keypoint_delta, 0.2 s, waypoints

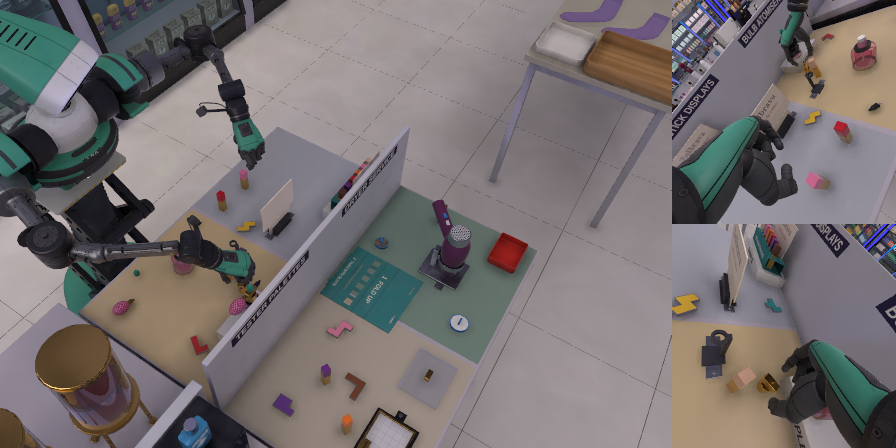R -219 1329 883, -1 100 0, 96 1 29, 28, tips 15 17 125, 15 77 125, 6 43 74, -10 41 66, -21 39 59. L -228 1263 1250, 0 100 0, -47 0 88, 13, tips 17 -28 107, 17 -67 108, 6 -43 74, -10 -40 66, -21 -40 59. Base. Camera 1397, 3 78 63, 100 -3 0

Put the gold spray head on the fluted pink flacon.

R505515505496500499504500501t500500500m500500500r500500500l501499500 L501500499496500506500500498t500501500i500500500m500500500r500500500l500500500 B500500500
